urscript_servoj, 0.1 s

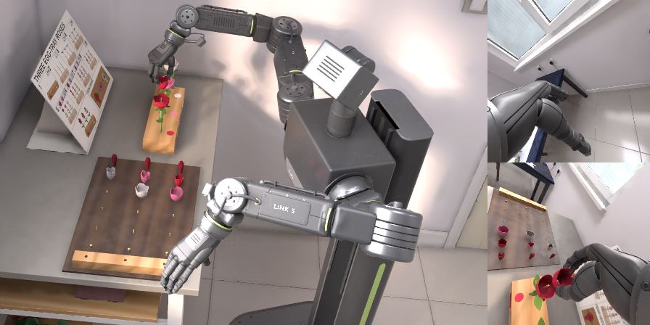R joints 76 109 -71 94 120 -68 -43, 360 -553 250, 0 1 -100, 90 44 0, 30, tips 13 17 105, 20 59 105, 5 60 105, -9 35 48, -18 34 44. L joints -18 131 32 118 93 -65 74, 483 272 353, 0 0 -100, -94 -34 0, 81, tips 13 10 103, 18 -89 104, 3 -90 105, -11 -90 102, -24 -88 86. Torso joints 689. Base. Camera 726 1116 1402, -28 -71 -65, -95 29 10
servoj([1.3265, 1.8945, -1.2324, 1.6376, 2.0881, -1.1824, -0.7576]) # right
rq_move(161) # right
set_thumb([0.013, 0.017, 0.105]) # right
set_index([0.020, 0.059, 0.105]) # right
set_middle([0.005, 0.060, 0.105]) # right
set_ring([-0.009, 0.035, 0.048]) # right
set_little([-0.018, 0.034, 0.044]) # right
servoj([-0.3068, 2.2886, 0.5642, 2.0618, 1.6181, -1.1373, 1.2854]) # left
rq_move(0) # left
set_thumb([0.013, 0.010, 0.103]) # left
set_index([0.018, -0.089, 0.104]) # left
set_middle([0.003, -0.090, 0.105]) # left
set_ring([-0.011, -0.090, 0.102]) # left
set_little([-0.024, -0.088, 0.086]) # left
set_torso([0.689])
set_base([0.000, 0.000, 0.0000])

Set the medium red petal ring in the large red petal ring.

servoj([1.3196, 1.9041, -1.2578, 1.6513, 2.0838, -1.1419, -0.7434]) # right
rq_move(208) # right
set_thumb([0.014, 0.026, 0.103]) # right
set_index([0.020, 0.056, 0.105]) # right
set_middle([0.005, 0.055, 0.104]) # right
set_base([0.000, 0.000, 0.0001])
